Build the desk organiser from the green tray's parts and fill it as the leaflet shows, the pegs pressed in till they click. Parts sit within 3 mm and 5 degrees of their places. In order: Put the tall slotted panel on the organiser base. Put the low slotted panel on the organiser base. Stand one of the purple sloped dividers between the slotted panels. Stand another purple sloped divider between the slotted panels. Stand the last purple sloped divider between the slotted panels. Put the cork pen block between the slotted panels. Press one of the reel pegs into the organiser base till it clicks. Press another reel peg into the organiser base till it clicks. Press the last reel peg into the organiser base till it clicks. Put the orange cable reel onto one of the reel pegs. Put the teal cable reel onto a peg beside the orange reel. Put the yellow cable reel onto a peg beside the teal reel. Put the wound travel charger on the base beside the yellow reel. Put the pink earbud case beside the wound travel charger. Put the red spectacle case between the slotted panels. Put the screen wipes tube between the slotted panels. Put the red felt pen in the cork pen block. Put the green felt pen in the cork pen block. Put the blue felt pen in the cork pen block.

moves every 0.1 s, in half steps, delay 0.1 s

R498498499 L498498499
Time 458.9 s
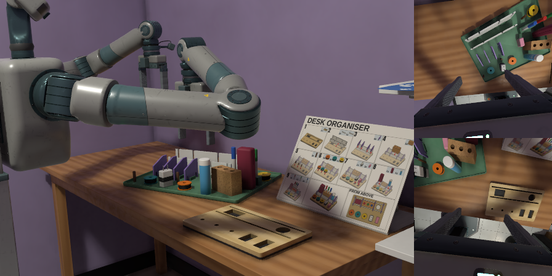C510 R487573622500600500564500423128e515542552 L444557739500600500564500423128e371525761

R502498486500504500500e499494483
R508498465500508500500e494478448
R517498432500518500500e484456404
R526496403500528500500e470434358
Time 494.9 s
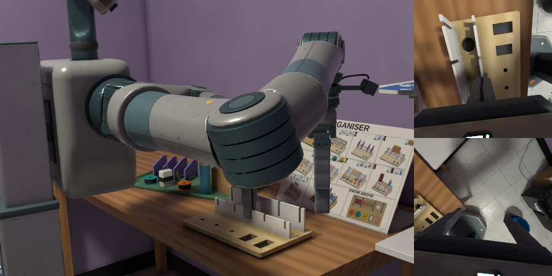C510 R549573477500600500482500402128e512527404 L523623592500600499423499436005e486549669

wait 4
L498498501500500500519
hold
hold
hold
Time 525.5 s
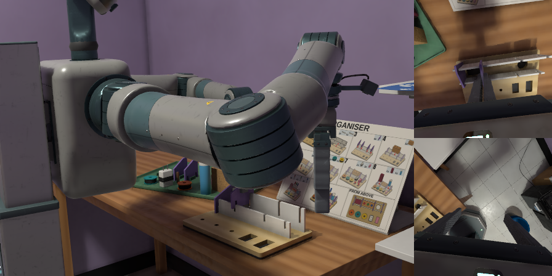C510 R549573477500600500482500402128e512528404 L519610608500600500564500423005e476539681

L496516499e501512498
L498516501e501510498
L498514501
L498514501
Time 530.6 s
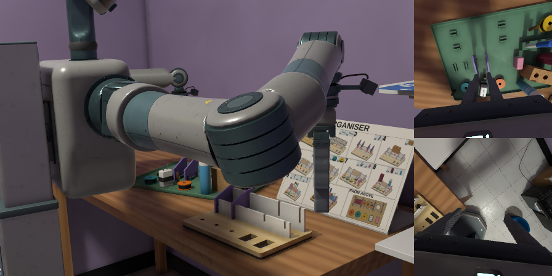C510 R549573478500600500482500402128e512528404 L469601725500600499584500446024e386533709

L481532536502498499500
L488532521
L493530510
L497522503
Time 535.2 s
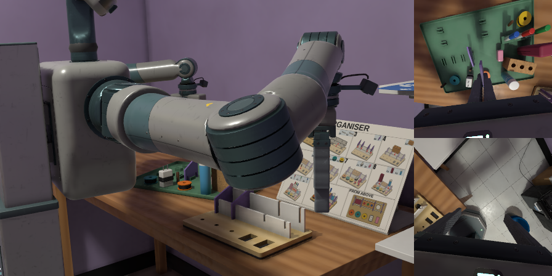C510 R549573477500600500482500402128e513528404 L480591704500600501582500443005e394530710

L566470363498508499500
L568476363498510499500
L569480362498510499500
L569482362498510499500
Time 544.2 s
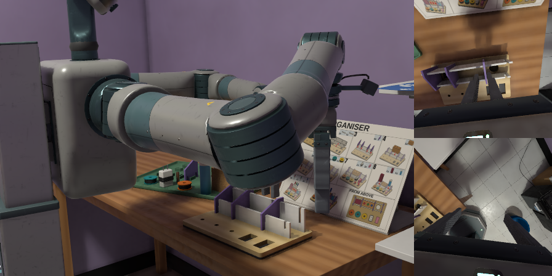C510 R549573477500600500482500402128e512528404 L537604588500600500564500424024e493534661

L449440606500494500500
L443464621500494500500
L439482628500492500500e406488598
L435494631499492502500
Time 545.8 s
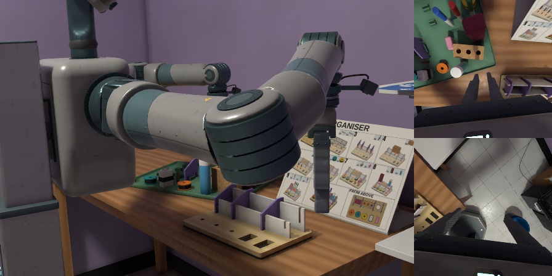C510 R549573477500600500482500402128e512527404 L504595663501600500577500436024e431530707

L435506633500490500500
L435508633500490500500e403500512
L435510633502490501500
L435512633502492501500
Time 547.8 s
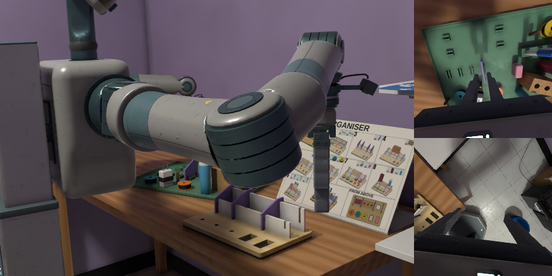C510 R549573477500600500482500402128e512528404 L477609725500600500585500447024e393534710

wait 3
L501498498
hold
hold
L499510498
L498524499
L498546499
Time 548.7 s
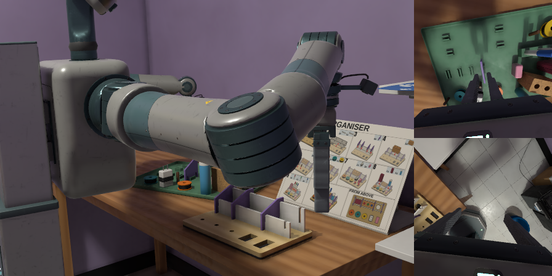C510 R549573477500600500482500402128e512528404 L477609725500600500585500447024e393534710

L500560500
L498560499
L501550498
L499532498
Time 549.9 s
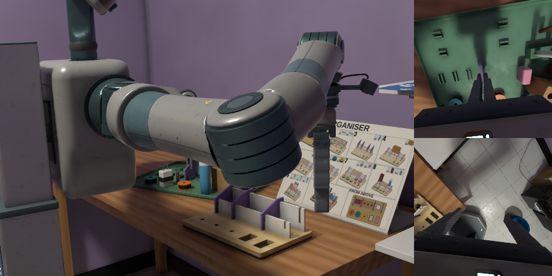C510 R549573477500600500482500402128e512528404 L477621725500600500585500447005e395538710

L498494499
L498474499
L501448496
L503414488
L511390476500502500500
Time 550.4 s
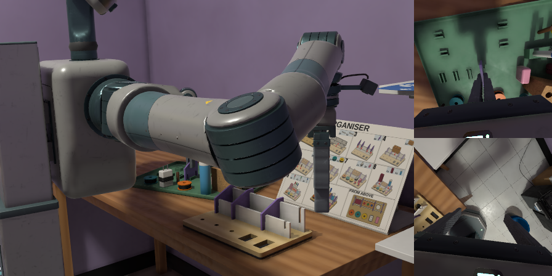C510 R549573478500600500482500402128e512528404 L477619725500600500585500448005e394537710

L521378454e512462503
L531380434500504500500e524462503
L542392412498504499500e539464503
L551408396498506499500e553470503
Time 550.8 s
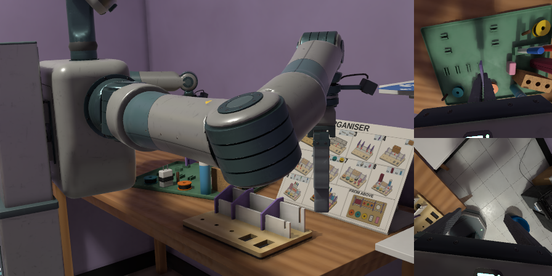C510 R549573477501600500482500402128e512528404 L479602719500600501585500447005e395532710

L556426383498506499500e566474502
L559440373499508502500
L562452370500508500500
L563462366498508499500
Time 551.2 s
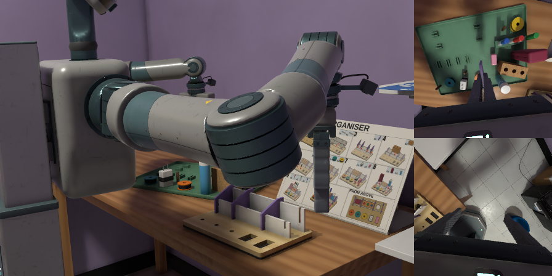C510 R549573477500600500482500402128e512528404 L487590703500600500583500444005e403528710

L564470364498508499500
L564478362498508499500e608484487
L566484363498508499500e613484482
L567488361498510499500e617484477
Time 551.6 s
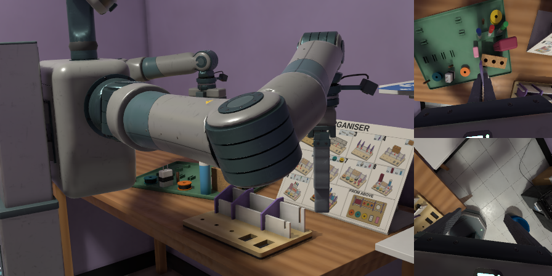C510 R549573477500600500482500402128e512528404 L497584683500600501581500441005e417526709

L566492363498510499500e620490472
L566496363498510499500e624492465
L564498362498510499500e627494457
L564502362500510500500e629494449
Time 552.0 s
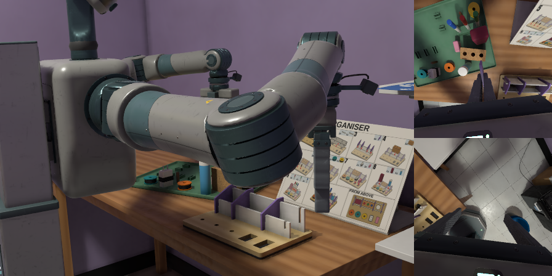C510 R549573477500600500482500402128e512527404 L507583662500600500578500437005e435524705

L564504362500510500500e626496444
L566504363500508500500e629498435
L566506363498508499500e624500429
L566508363499508498500e623498421
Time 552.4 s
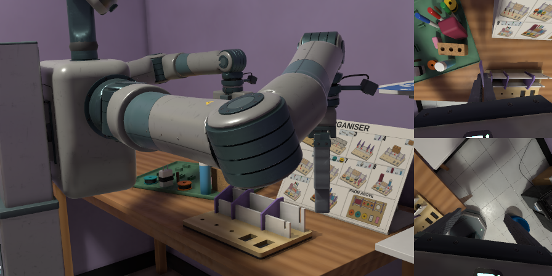C510 R549573477500600500482500402128e512528404 L517584641499600501574501433005e454522697

L564508362499510498500
L566508363499510498500
L564510362499510498500
L566512363498508499500
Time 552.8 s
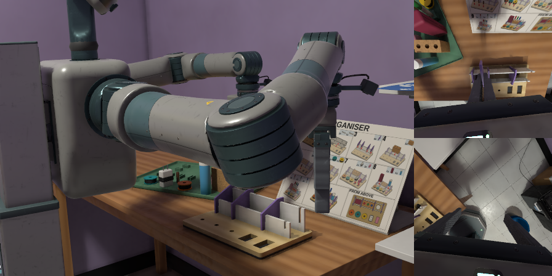C510 R549573477500600500482500402128e512528404 L528585620500600500571501430005e473522684

L564514364498508499500
L566516365501508498500
L562518370501508498500
L558520375e577506385
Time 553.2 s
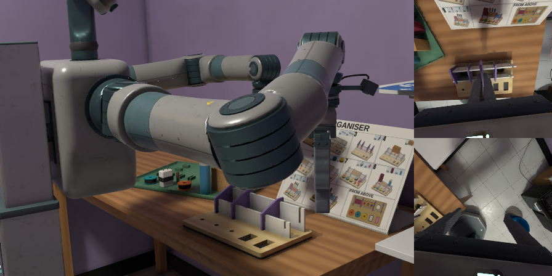C510 R549573477500600500482500402128e512528404 L538587599499600500568501427005e488524668

L553522388499506498500
L547524401
L538526419499504498500
L529528435
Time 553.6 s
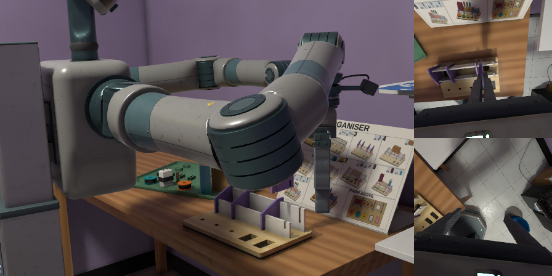C510 R549573477500600500482500402128e513528404 L546591581499600500565501424005e499525651

L521530456
L513532470
L506530485
L502524492
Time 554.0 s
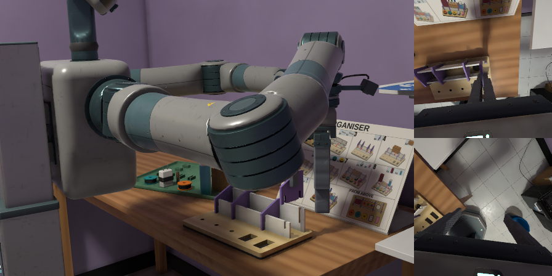C510 R549573477500600500482500402128e513528404 L550596572500600500565500424005e502528642

L499516498
L498510499500502500500
hold
L498502501
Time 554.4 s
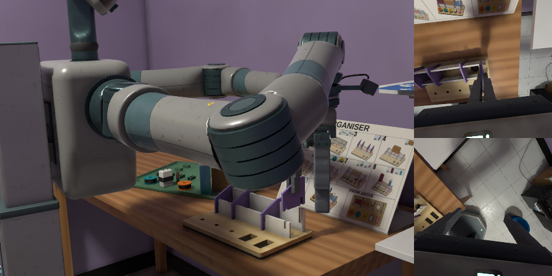C510 R549573477500600500482500402128e513528404 L551599571500600500565500424005e503530641

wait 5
L496498501
hold
L495498503
hold
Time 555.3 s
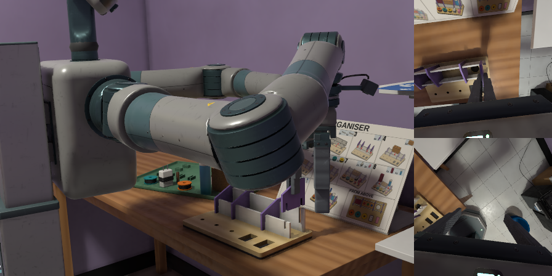C510 R549573477500600500482500402128e513528404 L551600571500600500564500423005e503531642

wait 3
L498498499
L498500499
L498502499501502498500
L496508499
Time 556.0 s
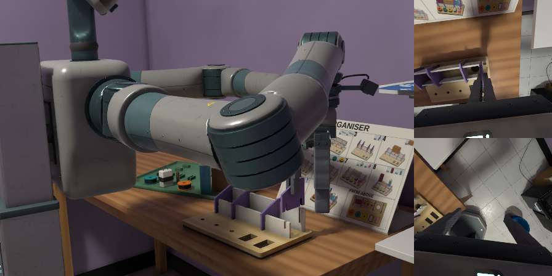C510 R549573477500600500482500402128e513528404 L551600571500600500564500423005e503531642

L496510499
L498512501500500500500
L498512501
L498514501
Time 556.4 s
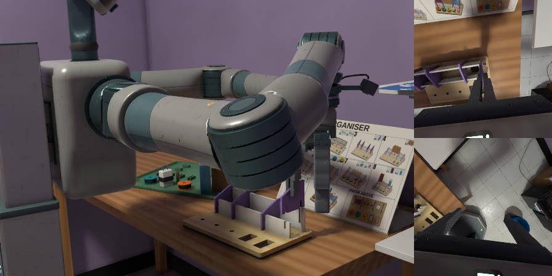C510 R549573477500600500482500402128e513528404 L550601571500600500563500423005e503532642

L498514499
L498514499
L498512499
L498512501
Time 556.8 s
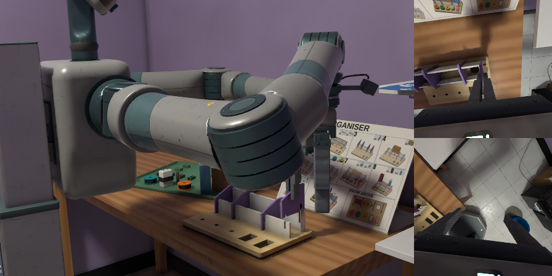C510 R549573477500600500482500402128e513528404 L551604571500600500564500423005e503533641

L498514501
L498514501
L498514501
L498514501
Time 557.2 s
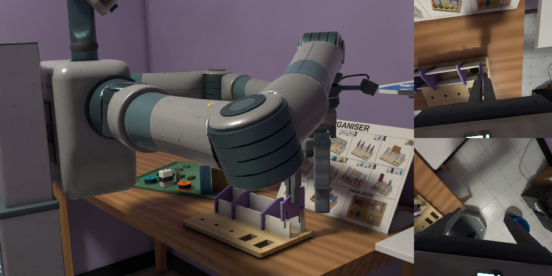C510 R549573477500600500482500402128e513528404 L551606571500600500564500423005e503535641

L498512501
L498512501
L498512501
L498514501
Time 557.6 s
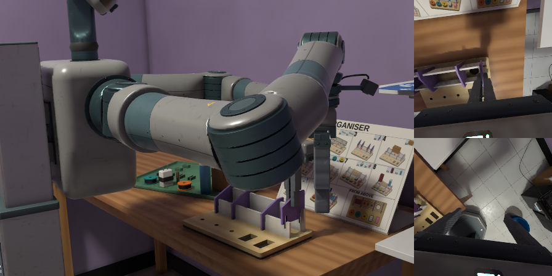C510 R549573477500600500482500402128e513528404 L551608571500600500564500423005e503536641

L498514501
L498514499
L496514499
L496514499e502506494
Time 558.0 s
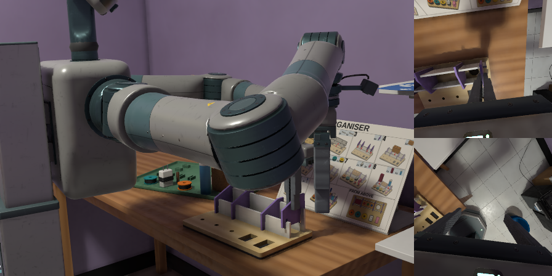C510 R549573477500600500482500402128e513528404 L551611571500600500564500423005e503538641

L496512499e501502496
L498512501
L498512501
L498512501
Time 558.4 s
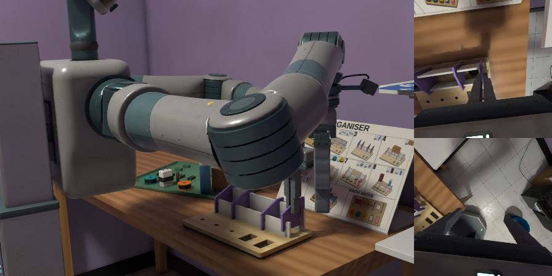C510 R549573477500600500482500402128e512528404 L551613571500600500564500423005e503538641

L498514501
L498514501
L498514501
L498514501
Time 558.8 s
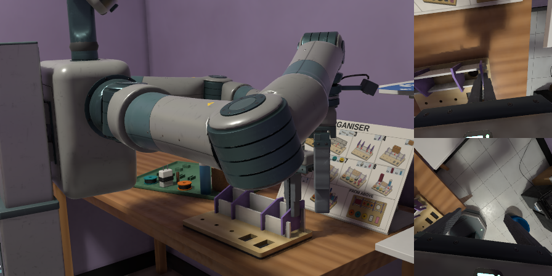C510 R549573477500600500482500402128e512528404 L551615571500600500564500423005e503540641

L498510501
L498506501
hold
hold
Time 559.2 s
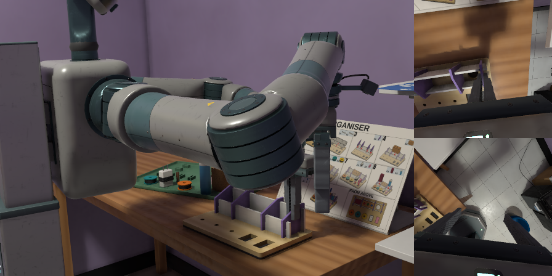C510 R549573477500600500482500402128e513528404 L551617571500600500564500423005e503541641

L498500501500500500519
hold
hold
hold
L496486501
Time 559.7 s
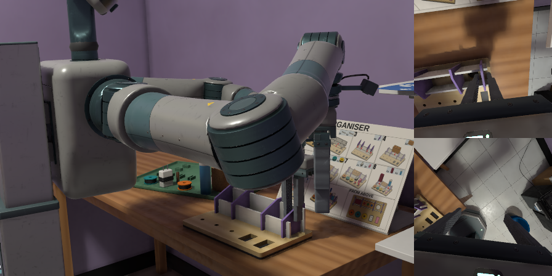C510 R549573477500600500482500402128e513528404 L551618571500600500564500423024e503541641

L496464501
L494436507
L493408517
L486394534
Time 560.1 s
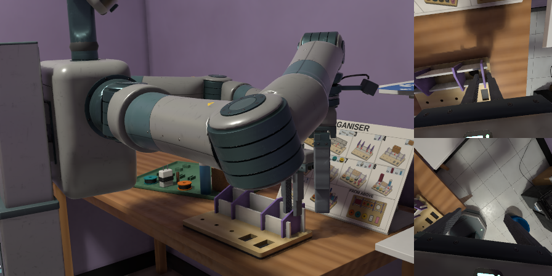C510 R549573477500600500482500402128e513528404 L550612571500600500564500423024e503539642

L479392552e481436546
L468406574500502500500e469438564
L460426597
L453452615
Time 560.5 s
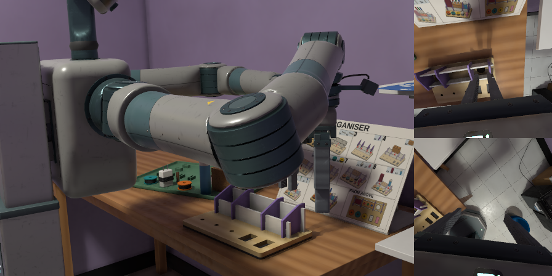C510 R549573477500600500482500402128e512527404 L548597579501600500563500423024e500530648

L447472626
L446488632
L445496634499502502500
L445500636
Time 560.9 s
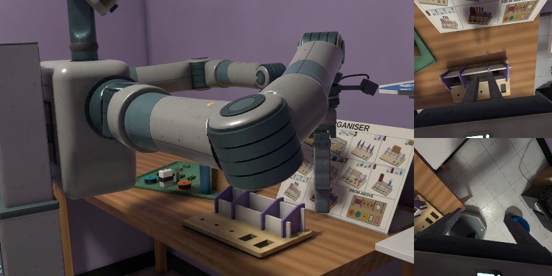C510 R549573477500600500482500402128e513528404 L541593598501600500563500422024e491526664

L445502636e407502598
L442504637502502501500
L442502637502502501500
L445502636
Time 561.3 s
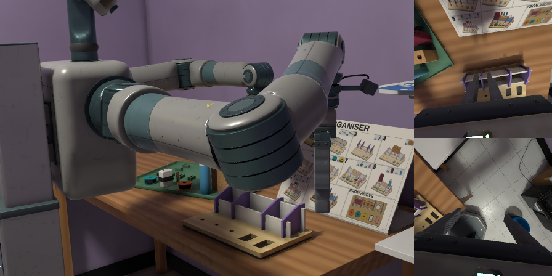C510 R549573477500600500482500402128e512528404 L533593619500600500562500422024e477527680

L445502636500502500500
L445506636
L444506638500502500500e392506565
Re502494501 L445510636e397504556
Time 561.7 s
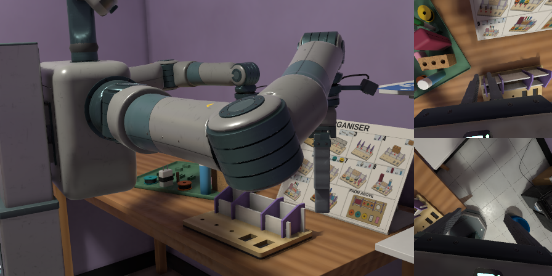C510 R549573477500600500482500402128e512528404 L525594640501600500561499421024e461528693

L445510636502502501500
L446516632
L449516627502502501500
L453520615
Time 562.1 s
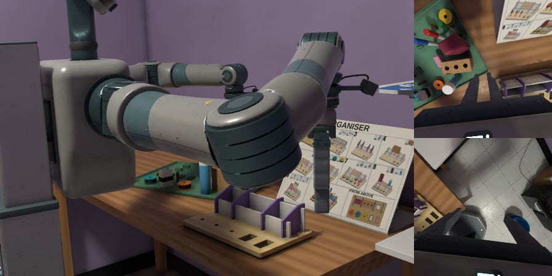C510 R549573477500600500482500402128e512528404 L518596660500600500560500420024e445529702

L456522602
L463524585
L470528570
L476530554
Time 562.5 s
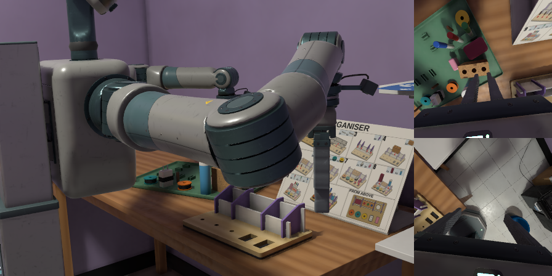C510 R549573477500600500482500402128e512528404 L512599676500600500560500420024e433531706

L483534537500502500500e480512505
L490534522e491510502
L495530511
L496524505
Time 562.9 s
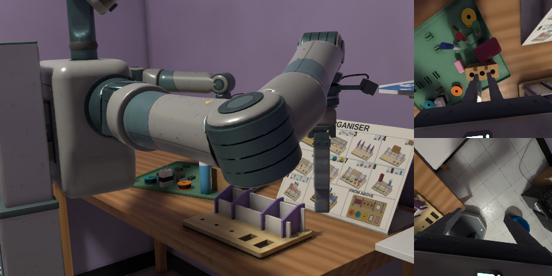C510 R549573477500600500482500402128e512528404 L510605682500600500559500420024e428533707

hold
L498508501
L498502499
hold
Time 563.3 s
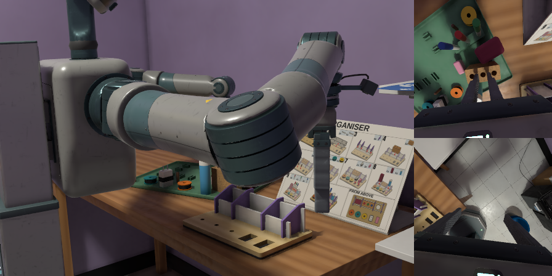C510 R549573477500600500482500402128e512527404 L509607682500600500559500419024e428534707

hold
hold
hold
hold
L499500498
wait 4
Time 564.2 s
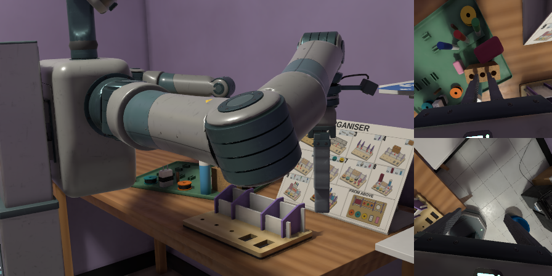C510 R549573477500600500482500402128e512527404 L510608682500600500559500419024e428534707

L499498502500500500540
L499498502500500500540
L498498499500500500540
L498498499500500500540
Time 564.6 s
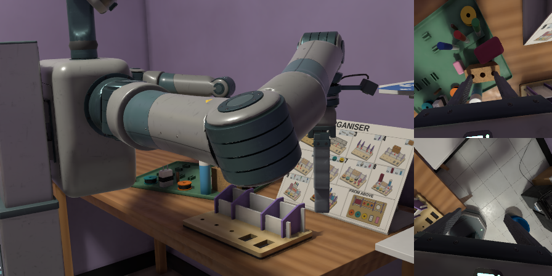C510 R549573477500600500482500402128e512527404 L510608682500600500559500419078e428534707

L498498499500500500540
L498498499500500500524
hold
hold
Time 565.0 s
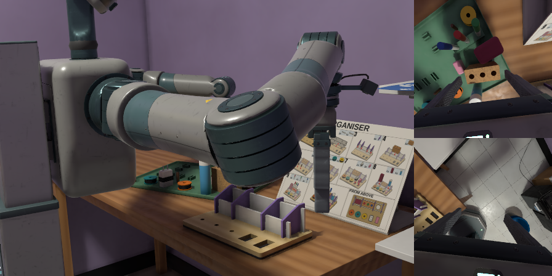C510 R549573477500600500482500402128e512527404 L510607682500600500559500419128e428534707

L498504499
L498516499500498500500
L498526499
L498534501
L498528501
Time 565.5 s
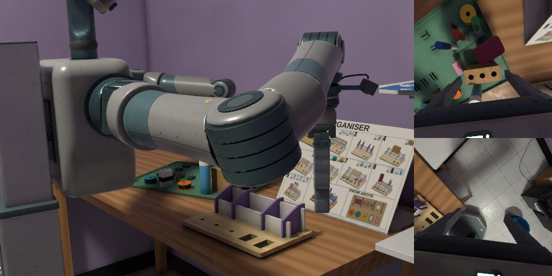C510 R549573477500600500482500402128e512527404 L510610682500600500560500420128e429535707

L496518501
hold
hold
L498500499
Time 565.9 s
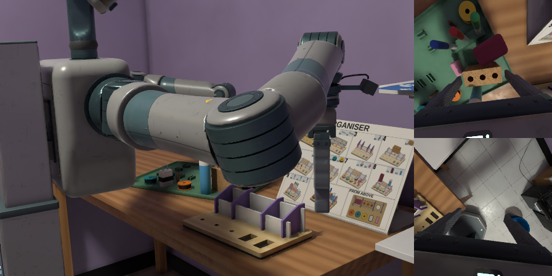C510 R549573477500600500482500402128e512527404 L510613682500600500560500420128e429537707

hold
hold
L498498499501500498472
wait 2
L498498499500500500500
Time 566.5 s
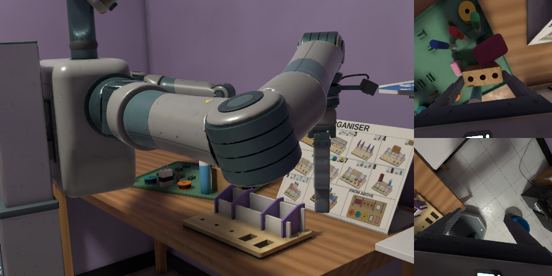C510 R549573477500600500482500402128e512527404 L510613682500600500560500420111e428537707

L498486499
L498464499
L500432500
L499400498
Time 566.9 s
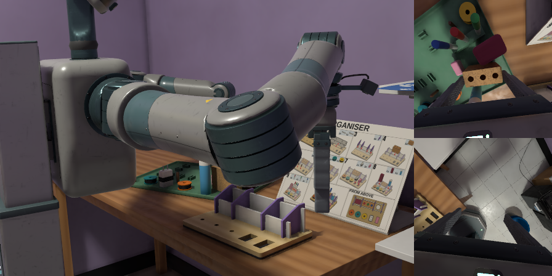C510 R549573477500600500482500402128e512527404 L510611682500600500560500420111e428537707

L500374494e507440498
L501360488
L502358480
L505366468
